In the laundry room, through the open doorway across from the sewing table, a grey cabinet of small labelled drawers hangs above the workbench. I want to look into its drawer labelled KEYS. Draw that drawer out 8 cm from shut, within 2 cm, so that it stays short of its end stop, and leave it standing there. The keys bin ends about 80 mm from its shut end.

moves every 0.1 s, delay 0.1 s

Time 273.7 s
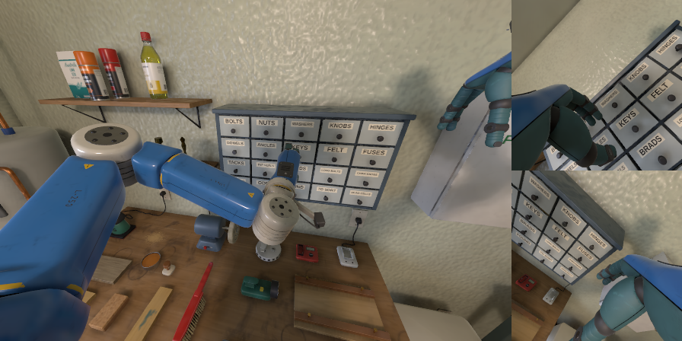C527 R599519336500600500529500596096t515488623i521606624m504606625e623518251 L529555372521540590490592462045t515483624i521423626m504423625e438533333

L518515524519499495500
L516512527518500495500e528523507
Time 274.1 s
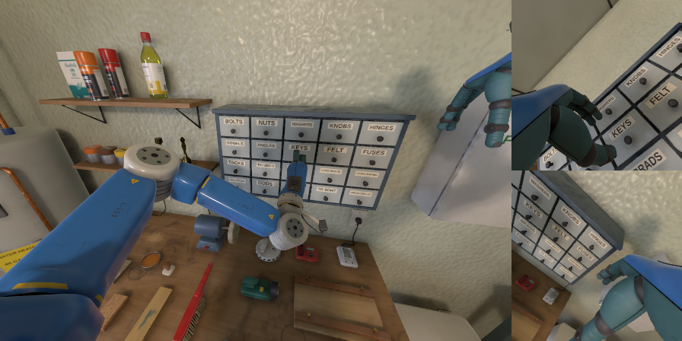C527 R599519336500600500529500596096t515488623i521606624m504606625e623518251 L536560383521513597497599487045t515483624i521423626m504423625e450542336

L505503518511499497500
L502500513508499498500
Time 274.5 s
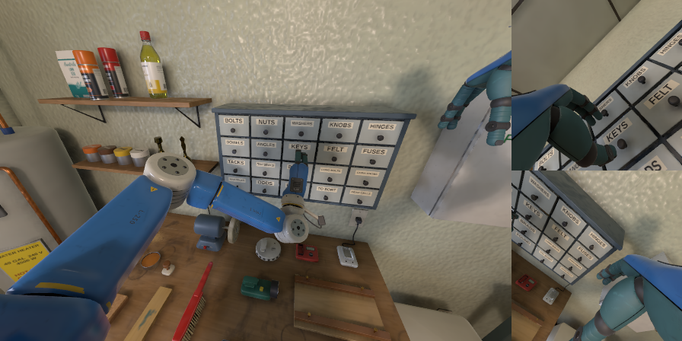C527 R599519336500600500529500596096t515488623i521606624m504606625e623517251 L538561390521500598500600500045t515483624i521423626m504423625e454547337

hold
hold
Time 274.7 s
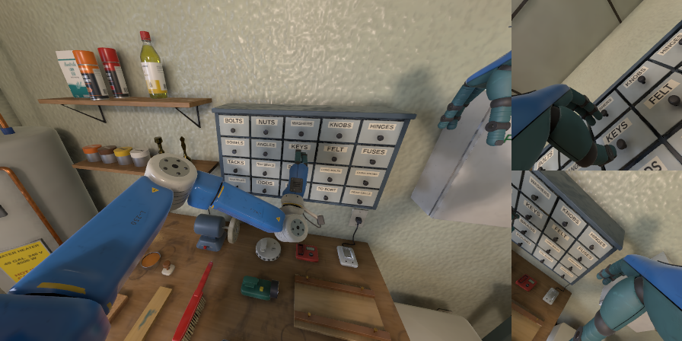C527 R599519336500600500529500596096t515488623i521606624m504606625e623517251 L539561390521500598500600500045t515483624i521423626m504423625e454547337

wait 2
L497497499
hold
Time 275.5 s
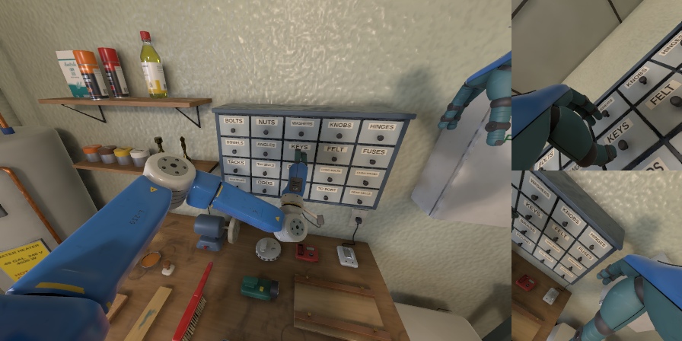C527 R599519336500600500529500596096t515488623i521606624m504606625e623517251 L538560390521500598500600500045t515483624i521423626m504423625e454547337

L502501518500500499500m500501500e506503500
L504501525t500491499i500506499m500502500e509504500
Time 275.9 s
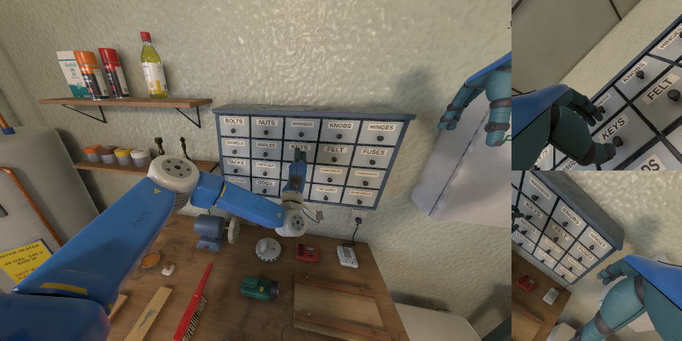C527 R599520336500600500529500596096t515488623i521606624m504606625e624518251 L540562398521500598500600500036t515478624i521428625m504425625e457549337

L503499519t500498501i500504500m500509500
L501498513i500505500m500504500
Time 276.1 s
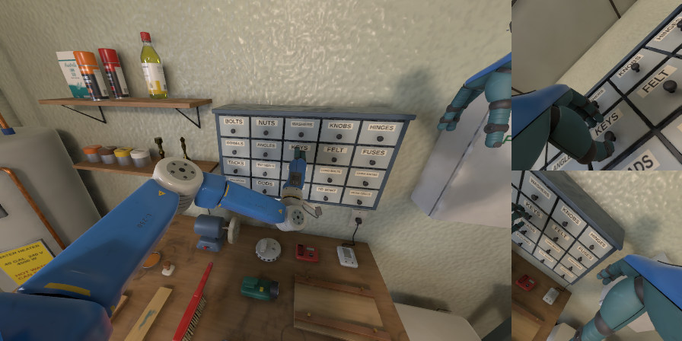C527 R599520336500600500529500596096t515488623i521606624m504606625e623518251 L541562403521500598500600500032t515477624i521431625m504429625e458550337

L500498506t500497500i500505500m500505500
L499498502t500495500i500505500m500505500
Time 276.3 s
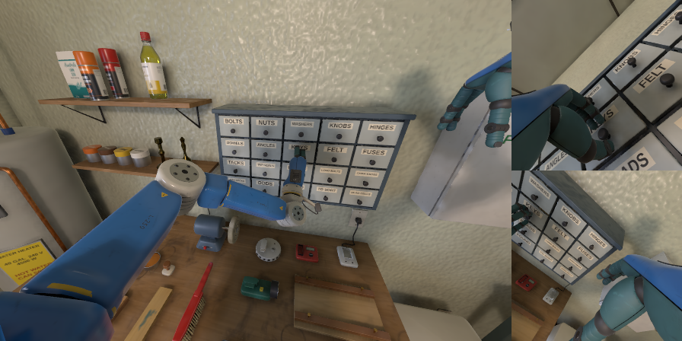C527 R599520336500600500529500596096t515488623i521606624m504606625e623518251 L541562406521500598500600500027t515475625i521434625m504432625e459551336

L498499501i500505500
L498499500t500496500i500505500m500505500
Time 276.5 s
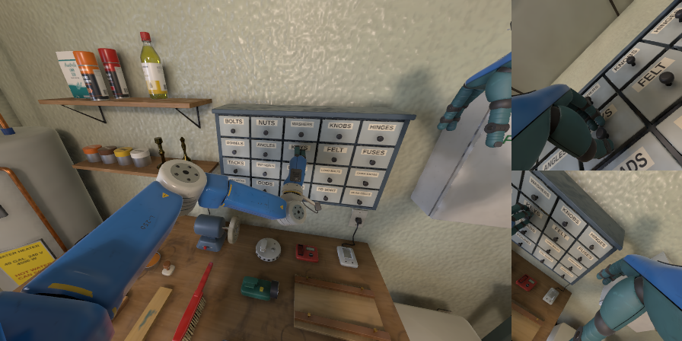C527 R599519336500600500529500596096t515488623i521606624m504606625e623518251 L542562406521500598500600500022t516473624i521437625m504435625e459551337

Lt500496500i500505500m500505500
Lt499496500i500505500m500505500
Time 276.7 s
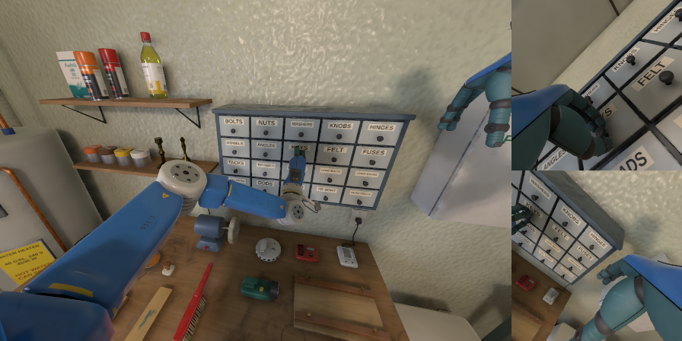C527 R599519336500600500529500596096t515488623i521606624m504606625e623518251 L542562407521500598500600500017t516471624i521440626m504438625e459551337

Lt499495500i500506500m500505500
Lt499500500i500501500m500505500
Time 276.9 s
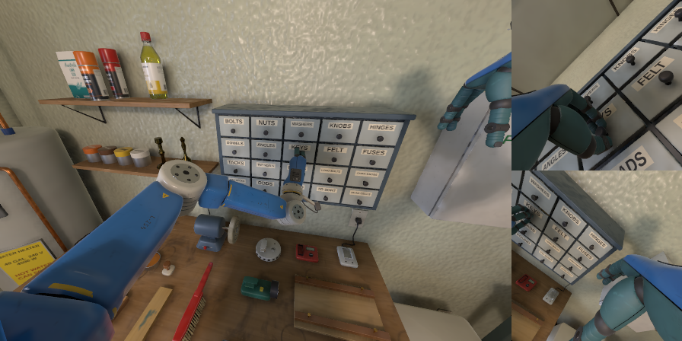C527 R599519336500600500529500596096t515488623i521606624m504606625e623518251 L542562407521500598500600500012t515469625i521442626m504441625e459551337

L497498497m500505500
L497499495t501493498i500506498m500501499
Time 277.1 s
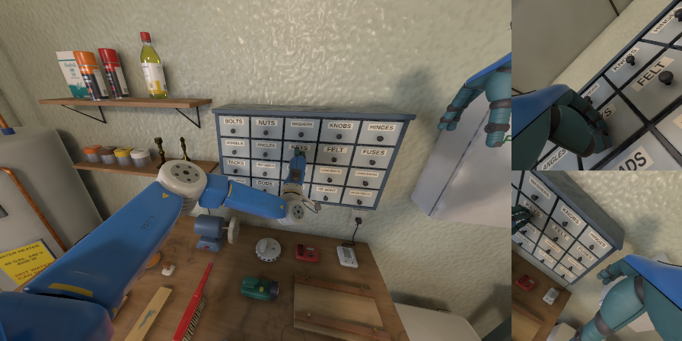C527 R599519336500600500529500596096t515488623i521606624m504606625e623518251 L542562407521500598500600500012t515469625i521442626m504443626e459551337

L496499490t501486496i499510497m500501498
L495499485t501485496i499511497m500502498
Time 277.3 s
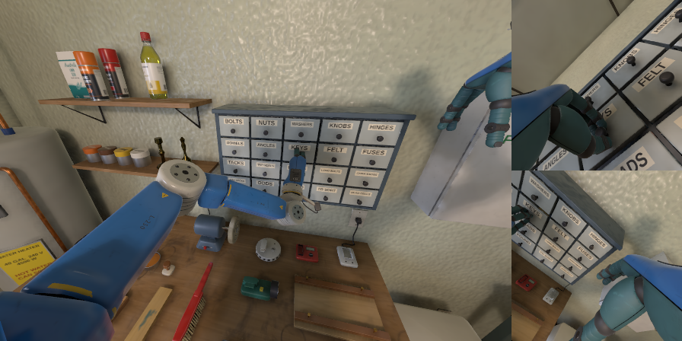C527 R599519336500600500529500596096t515488623i521606624m504606625e623518251 L541562406521500598500600500010t515468624i521443626m504444625e458551337

L494498479
L493498476e496494500
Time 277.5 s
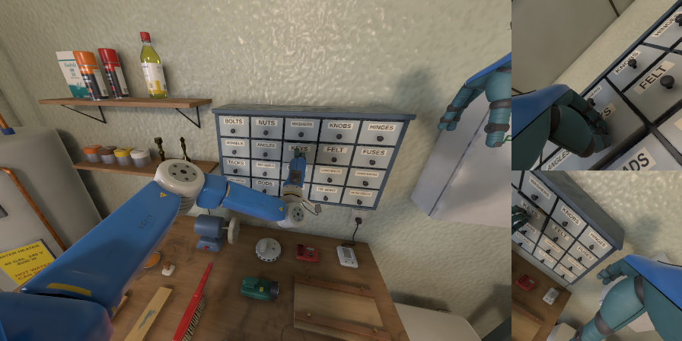C527 R599520336500600500529500596096t515488623i521606624m504606625e623518251 L541562402521500598500600500008t515467624i521444626m504444625e457550337

L492498474
L493498475
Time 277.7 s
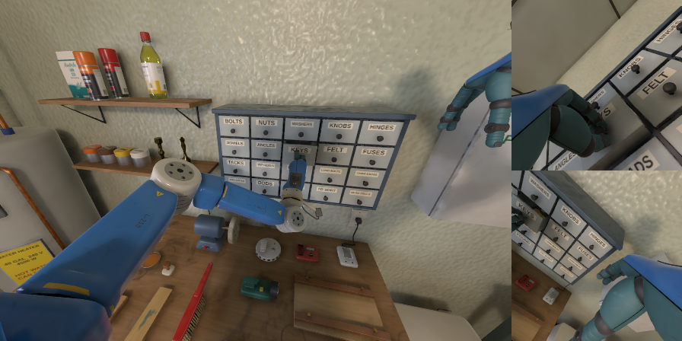C527 R599519336500600500529500596096t515488623i521606624m504606625e623518251 L540562397521500598500600500007t515466624i521444626m504444625e455548337

L494498478
L494498482
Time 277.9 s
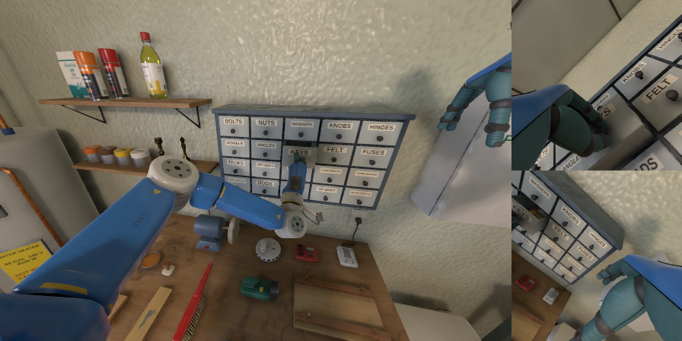C527 R599519336500600500529500596096t515488623i521606624m504606625e623518251 L539562392521500598500600500007t515467624i521444626m504444625e454548337

L495498488
L497498493
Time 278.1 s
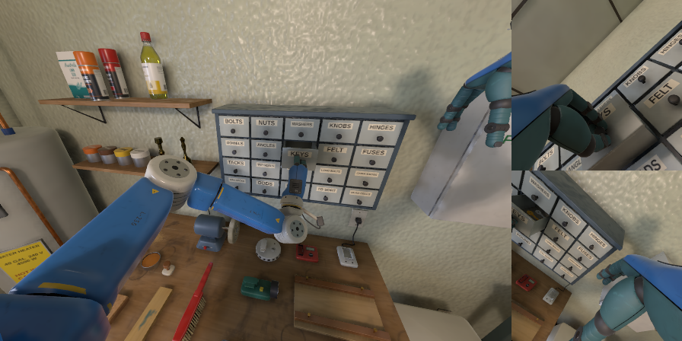C527 R599519336500600500529500596096t515488623i521606624m504606625e623518251 L538562389521500598500600500007t515467624i521444626m504444625e453548337

L497498496
hold
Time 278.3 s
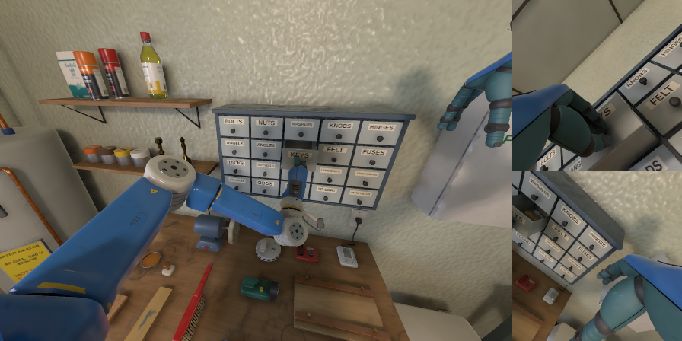C527 R599519336500600500529500596096t515488623i521606624m504606625e623518251 L538562388521500598500600500007t515467624i521444626m504444625e453548337

hold
hold
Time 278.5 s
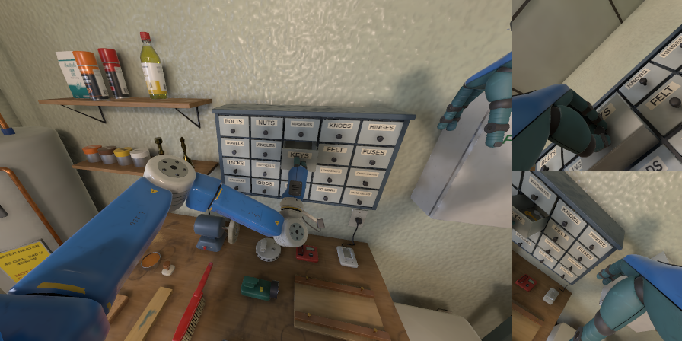C527 R598519336500600500529500596096t515488623i521606624m504606625e623518251 L537562388521500598500600500007t515467624i521444626m504444625e453548337

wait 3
L497498499
hold
hold
Lt501494498i500505498m500501499
Lt499500500i500501500m500500501
Lt500502500i500498500m500498500
Lt500504500i500496500m500496500
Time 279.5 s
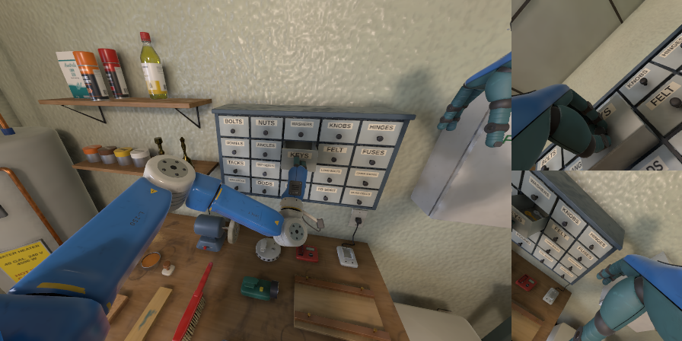C527 R598519336500600500529500596096t515488623i521606624m504606625e623518251 L537562388521500598500600500010t515469625i521443626m504443625e453548337

Lt500509500i500486499m500489500
Lt500513499i500483498m500487500
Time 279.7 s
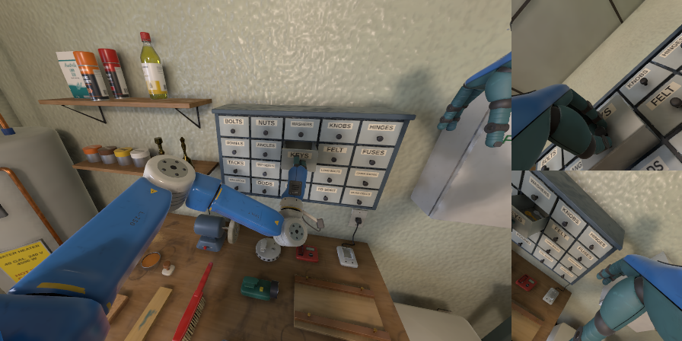C527 R598519336500600500529500596096t515488623i521606624m504606625e623518251 L537562388521500598500600500018t515472624i521439626m504439625e453548337

Lt500506500i500489499
Li500497500
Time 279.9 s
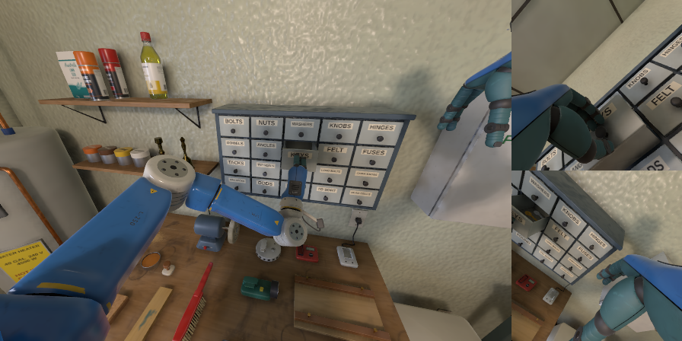C527 R598519336500600500529500596096t515488623i521606624m504606625e623518251 L537562388521500598500600500035t515479624i521428625m504431625e453548337

Lt500498500
hold
L498499496t500511500i500489500m500488500
